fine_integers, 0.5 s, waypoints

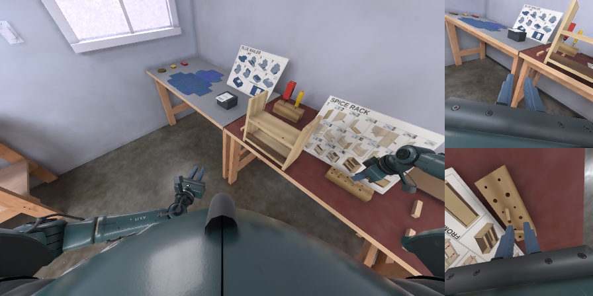R 433 -578 872, 23 3 -97, -50 86 -9, 18. L 463 102 878, 95 -24 -19, -25 -97 0, 20. Base. Head 0 49. Camera 107 0 1431, 66 0 -75, 0 -100 0
43345,-57842,87216,-7684,28061,-395,1828,46350,10171,87844,22871,-2891,18898,1979,0,0,0,-6,8501

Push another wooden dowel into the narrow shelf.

43505,-60796,84984,-5697,28743,606,1828,46359,10162,87831,22870,-2890,18900,1979,34,-4,2,-12,8489
